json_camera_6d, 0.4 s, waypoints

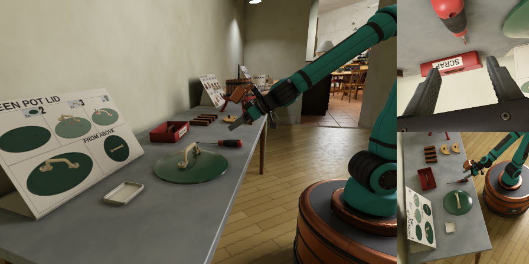R 143 -27 861, -72 51 47, -38 28 -88, 57. Camera 319, -5 -96 -28
{"arm": {"position": [0.143, -0.027, 0.861], "rotation": [0.579, 0.816, 0.012, -0.380, 0.282, -0.881], "gripper": 0.057}}

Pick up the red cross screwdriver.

{"arm": {"position": [0.148, -0.003, 0.869], "rotation": [0.580, 0.814, 0.030, -0.354, 0.285, -0.891], "gripper": 0.057}}
